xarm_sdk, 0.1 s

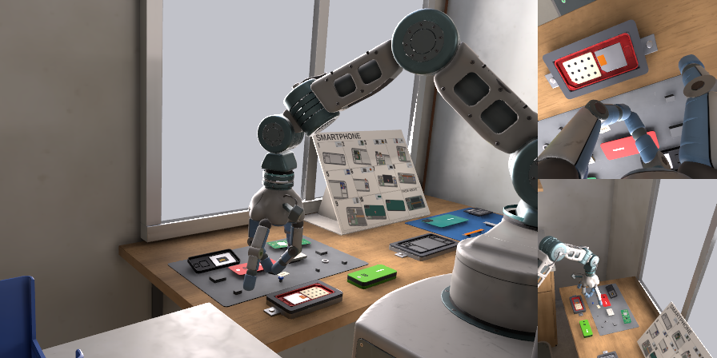R 486 33 807, 1 -1 -100, 91 42 1, 0, tips 0 -7 157, 98 0 155, 0 8 157, -98 0 155. Camera -175 596 1162, 76 -62 -21, -62 -78 5
arm.set_servo_cartesian([485.7, 33.4, 806.8, 179.7, 0.5, 115.1])
arm.set_gripper_position(0)
arm.move_thumb(0.0, -7.1, 157.1)
arm.move_index(97.7, 0.0, 155.5)
arm.move_middle(0.0, 7.8, 157.4)
arm.move_ring(-97.9, 0.0, 155.3)

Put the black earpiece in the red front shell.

arm.set_servo_cartesian([432.5, 55.1, 800.2, 179.9, 0.0, 97.4])
arm.move_thumb(0.0, -0.8, 153.8)
arm.move_index(97.8, 0.0, 155.6)
arm.move_middle(0.0, -1.9, 152.1)
arm.move_ring(-97.3, 0.0, 155.6)
